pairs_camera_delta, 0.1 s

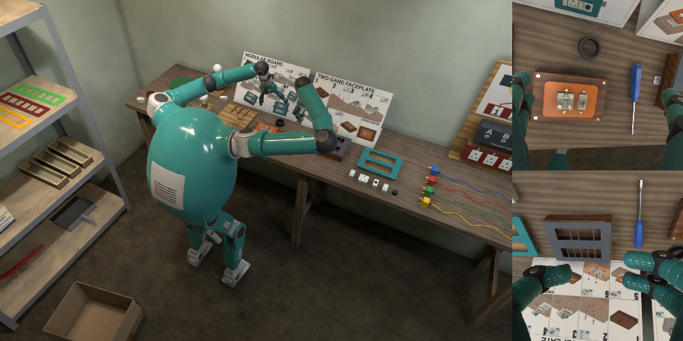R 250 -240 1706, 23 50 84, -88 -26 40, 45, tips 0 -32 130, 12 31 130, -12 30 131. L 95 -361 1923, 29 55 78, 90 12 -42, 126, tips 0 75 145, 12 -74 147, -12 -74 147. Base. Camera 2171, 0 -68 -73

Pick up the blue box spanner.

R: position x=+0 y=+0 z=+0 grip=-1 thumb thumb_x=+0 thumb_y=+0 thumb_z=+0 index index_x=+0 index_y=+0 index_z=+0 middle middle_x=+0 middle_y=+0 middle_z=+0 | L: position x=+0 y=+0 z=+1 thumb thumb_x=+0 thumb_y=+0 thumb_z=+1 | base forward=+1 left=-33 turn_left=+0.0
